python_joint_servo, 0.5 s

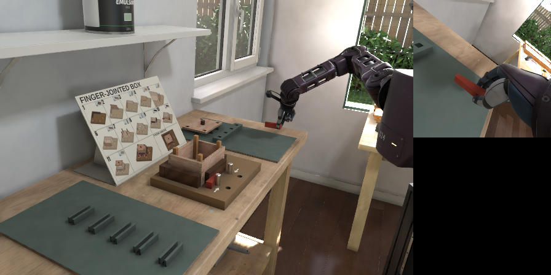R joints 47 104 -74 113 57 -78 140, 277 -550 80, 19 1 -98, -42 -90 -9, 14, tips 13 24 104, 20 51 106, 5 51 105, -8 34 51, -18 33 46. Torso joints 712. Base. Camera 614 817 549, -2 -93 -37, -100 0 5
arm.servo_j([0.827, 1.817, -1.290, 1.967, 1.002, -1.360, 2.444])
arm.gripper.move(0.014)
arm.move_thumb(0.013, 0.024, 0.104)
arm.move_index(0.020, 0.051, 0.106)
arm.move_middle(0.005, 0.051, 0.105)
arm.move_ring(-0.008, 0.034, 0.051)
arm.move_little(-0.018, 0.033, 0.046)
torso.move(0.712)
base.move(0.000, 0.000, 0.000)

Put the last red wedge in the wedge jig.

arm.servo_j([0.710, 1.851, -1.181, 2.086, 0.917, -1.214, 2.245])
arm.gripper.move(0.000)
arm.move_thumb(0.014, 0.032, 0.103)
arm.move_index(0.020, 0.047, 0.104)
arm.move_middle(0.005, 0.047, 0.103)
arm.move_ring(-0.009, 0.035, 0.049)
arm.move_little(-0.018, 0.034, 0.044)
torso.move(0.713)
